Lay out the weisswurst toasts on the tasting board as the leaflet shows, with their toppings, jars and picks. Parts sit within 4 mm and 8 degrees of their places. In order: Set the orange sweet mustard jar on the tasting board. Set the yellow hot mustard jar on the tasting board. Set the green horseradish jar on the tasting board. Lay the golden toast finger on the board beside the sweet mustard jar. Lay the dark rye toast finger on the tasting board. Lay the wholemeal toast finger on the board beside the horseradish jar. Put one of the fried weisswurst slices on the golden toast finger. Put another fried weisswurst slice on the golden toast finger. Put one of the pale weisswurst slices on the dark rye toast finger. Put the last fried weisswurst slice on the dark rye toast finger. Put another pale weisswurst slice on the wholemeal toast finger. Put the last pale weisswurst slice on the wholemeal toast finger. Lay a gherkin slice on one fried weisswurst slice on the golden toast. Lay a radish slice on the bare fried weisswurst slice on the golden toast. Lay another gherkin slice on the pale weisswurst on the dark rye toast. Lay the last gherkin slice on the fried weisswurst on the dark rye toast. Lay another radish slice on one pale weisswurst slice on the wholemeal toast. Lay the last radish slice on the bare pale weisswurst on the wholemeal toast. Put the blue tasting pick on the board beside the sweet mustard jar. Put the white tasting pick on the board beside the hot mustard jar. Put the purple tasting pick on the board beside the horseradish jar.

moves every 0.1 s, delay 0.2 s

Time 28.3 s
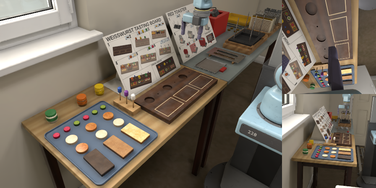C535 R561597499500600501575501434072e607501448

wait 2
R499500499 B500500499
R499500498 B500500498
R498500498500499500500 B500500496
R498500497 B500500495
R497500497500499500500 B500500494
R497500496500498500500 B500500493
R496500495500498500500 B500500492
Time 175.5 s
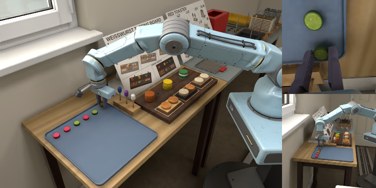C535 R454652456499600500419499559025e527568434

R530463494500499500500
R539471493
R546478492500498499500
R549485493500498499500
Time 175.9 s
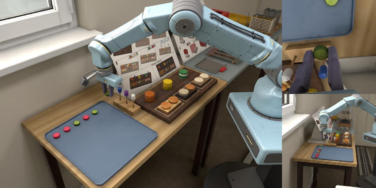C535 R466637453499600500419499558025e535547430

R550491494500498500500
R552493494500498500500
R553496495e528468500
R552499496500498499500e526472502
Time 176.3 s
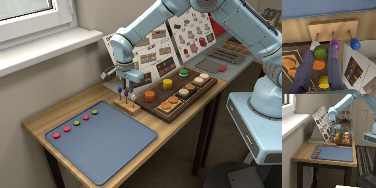C535 R488632450498600500417498555025e548530426

R552503497e524477503
R551508497500498499500
R545517498
R537524499500499500500
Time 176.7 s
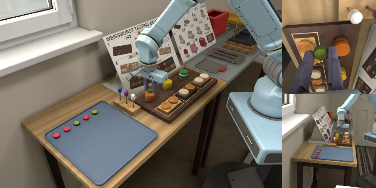C535 R510633449499600500415499553025e558519428

R524528500
R512527500
R505522499
R502514500
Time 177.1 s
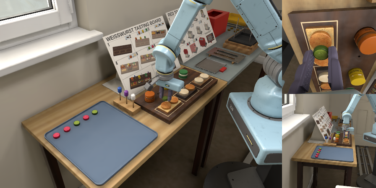C535 R521644448498600500415499552025e556521431

R500507500
hold
hold
hold
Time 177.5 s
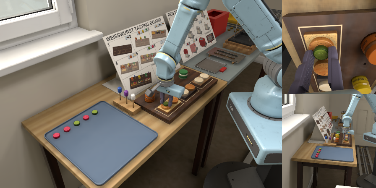C535 R522648448499600500415499552025e553523432

R500500500500500500515
hold
hold
hold
R499494500
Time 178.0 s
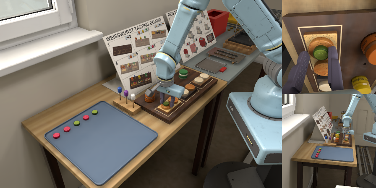C535 R522648448499600500415499552040e553523432

R497484500
R488478497500501500500
R475479492499504501500
R461485489499506501500
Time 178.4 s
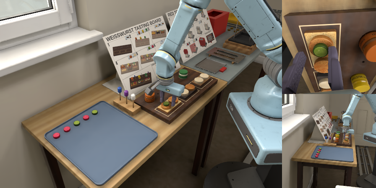C535 R521644448499600500415499552040e556521430

R452494488499508501500
R448501488499508502500
R446505490498508502500
R446507492498508502500
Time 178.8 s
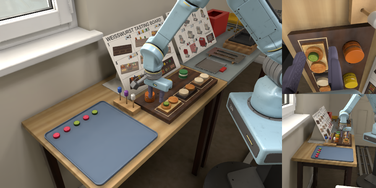C535 R503639444497600499420499560040e551526423

R445508493498508502500e474532498
R445508494499508502500e475534500
R445509496499508502500e475538501
R446510497498507502500e475542502
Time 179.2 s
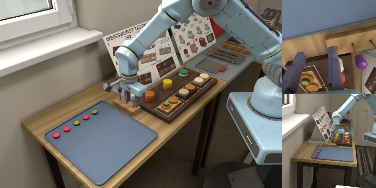C535 R479641440495600496428499570040e540540422

R448510499498507502500
R451509501498507502500
R458510501499506502500
R465510502499505502500
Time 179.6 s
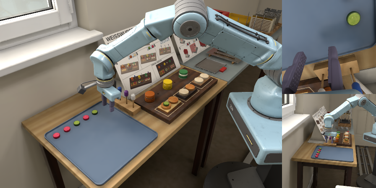C535 R457645439492600495437499577040e530559423

R469511502499505502500
R473515502499504502500
R481516500499503501500
R491509501
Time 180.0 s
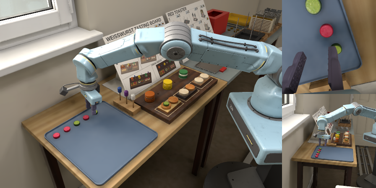C535 R442649440490599494443499582040e524579428

hold
hold
hold
R501507501500500501495
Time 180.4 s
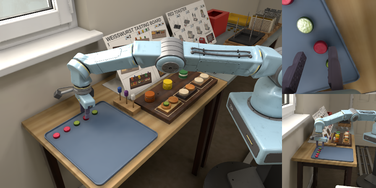C535 R439653440490599494445499583040e523585430

R501512500
R501513499
R501511498
hold
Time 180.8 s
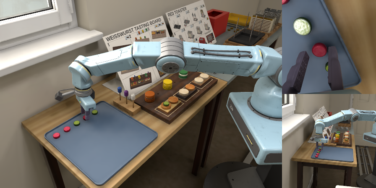C535 R439657440489599494445499583035e523586430

R500502499
hold
hold
R500500500500500500493
hold
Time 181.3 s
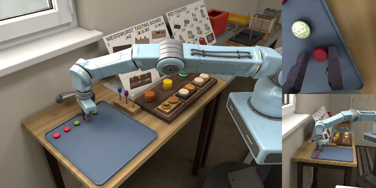C535 R439658439489599494445499583035e523587430

hold
hold
hold
hold
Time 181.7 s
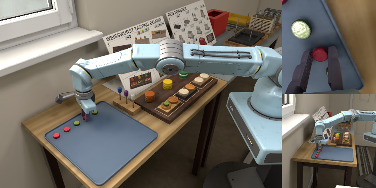C535 R439658439489599494445499583028e523587430

hold
R500500500500500500497
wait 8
R500499500
R500498500
R500496500
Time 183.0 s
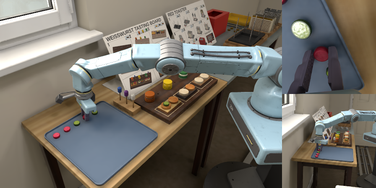C535 R439658439489599494445499583025e523587430

R500495500
R500495500
hold
hold
